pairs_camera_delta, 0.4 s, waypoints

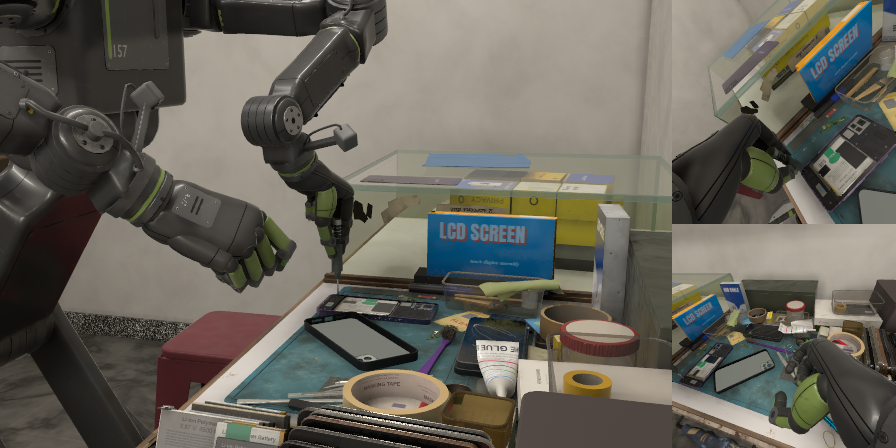R -91 48 801, 20 62 76, 95 5 -30, 16, tips 17 25 107, 17 69 108, 6 44 74, -10 40 66, -21 39 59. L 0 34 1100, 8 98 20, -54 21 -82, 2, tips 17 -34 124, 16 -56 126, 6 -45 62, -10 -44 56, -20 -38 54. Base. Camera 349, -1 -98 -21

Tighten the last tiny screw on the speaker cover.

R: position x=+0 y=+0 z=+0 rotation rx=+0.0 ry=+0.1 rz=+0.5 grip=+1 thumb thumb_x=+0 thumb_y=-1 thumb_z=+0 index index_x=+0 index_y=+1 index_z=+0 middle middle_x=+0 middle_y=+1 middle_z=-1 little little_x=+0 little_y=+0 little_z=+0 | L: position x=-1 y=+1 z=+0 rotation rx=+0.0 ry=-0.1 rz=+0.1 grip=-2 thumb thumb_x=+1 thumb_y=-18 thumb_z=-6 index index_x=+4 index_y=+19 index_z=-8 middle middle_x=+0 middle_y=+0 middle_z=+0 ring ring_x=+0 ring_y=+0 ring_z=+0 little little_x=+1 little_y=+0 little_z=+0 | base forward=+0 left=+0 turn_left=+0.0
